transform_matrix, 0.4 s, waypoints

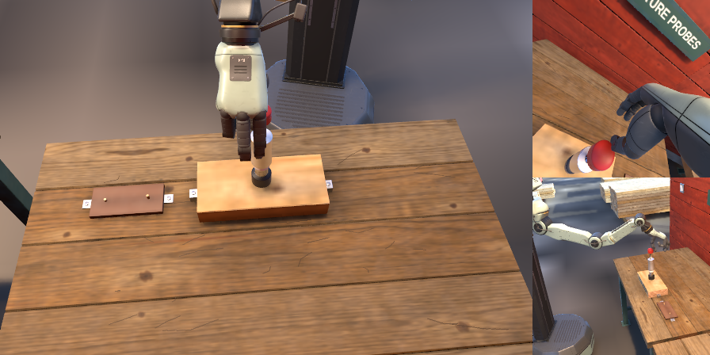R 891 -80 294, 0 0 -100, 99 16 0, 46, tips 19 31 147, 31 96 150, 8 96 150, -13 49 79. Base. Camera 1382 25 905, -55 -9 -83, -17 99 1
matrix: -0.156 0.988 0.002 0.891 0.988 0.156 0.001 -0.080 0.001 0.003 -1.000 0.294; gripper: 0.046; thumb: 0.019 0.031 0.147; index: 0.031 0.096 0.150; middle: 0.008 0.096 0.150; ring: -0.013 0.049 0.079
base: 0.000 0.000 0.000

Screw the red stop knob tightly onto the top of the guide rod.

matrix: -0.157 0.988 0.002 0.859 0.988 0.157 0.002 -0.076 0.002 0.003 -1.000 0.292; gripper: 0.066; thumb: 0.017 0.010 0.149; middle: 0.008 0.095 0.150
base: 0.000 0.000 -0.002
